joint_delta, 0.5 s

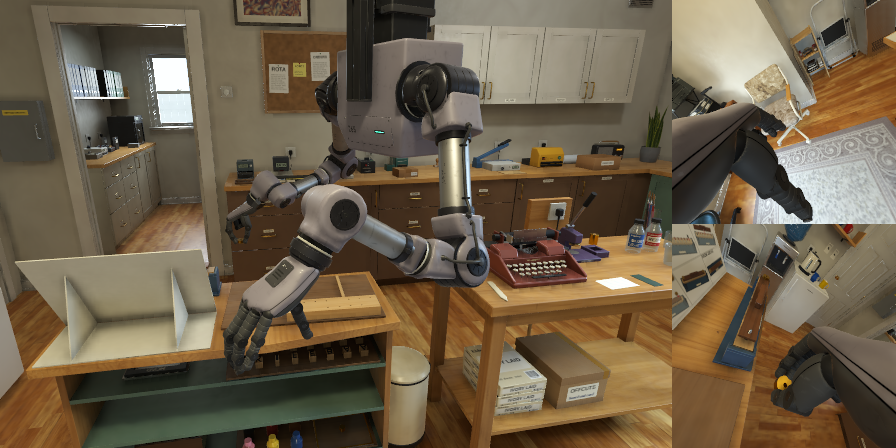R joints -37 36 122 -7 -64 69, 298 -446 1012, 0 -1 -100, 77 -64 0, 17, tips 14 29 124, 22 59 125, 5 64 125, -12 43 55, -28 40 51. L joints 6 21 119 18 -86 10, 488 351 1125, 0 0 -100, -100 0 0, 96, tips 15 12 123, 26 -105 124, 5 -106 125, -16 -106 122, -40 -102 103. Torso joints 666. Base. Camera 666 854 1478, -48 -83 -30, -86 50 -1

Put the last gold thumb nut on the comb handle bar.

R489517499518540466485t501514496i500495498m500491496r500499501l500499501 L500499500499500500500t500500500
